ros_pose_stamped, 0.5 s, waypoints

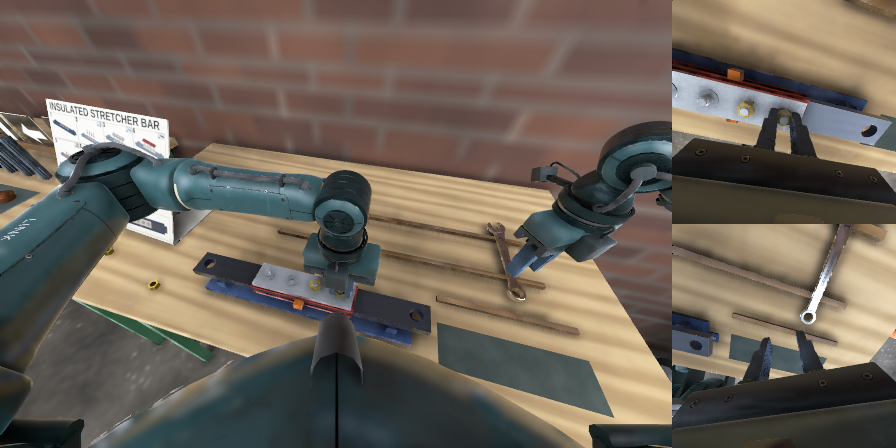R 330 -330 127, 0 0 -100, 26 -97 0, 34. L 313 -8 76, 0 0 -100, -24 -97 0, 18. Base. Head 0 46. Camera 110 0 459, 70 0 -72, 0 -100 0
right_pose: {position: {x: 0.3305, y: -0.3296, z: 0.1270}, orientation: {x: -0.992, y: -0.130, z: -0.001, w: 0.000}}
right_gripper: {position: 0.0340}
left_pose: {position: {x: 0.3134, y: -0.0081, z: 0.0759}, orientation: {x: -0.993, y: 0.119, z: 0.000, w: 0.001}}
left_gripper: {position: 0.0179}
base: {forward: 0.0000, left: 0.0000, turn_left: 0.000}
head: {pan: 0.002, tilt: 0.801}

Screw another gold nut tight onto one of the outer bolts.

right_pose: {position: {x: 0.3307, y: -0.3294, z: 0.1271}, orientation: {x: -0.992, y: -0.130, z: -0.001, w: 0.000}}
left_pose: {position: {x: 0.3141, y: -0.0083, z: 0.0757}, orientation: {x: -0.802, y: 0.598, z: 0.001, w: 0.002}}
left_gripper: {position: 0.0000}
base: {forward: 0.0001, left: 0.0000, turn_left: 0.000}
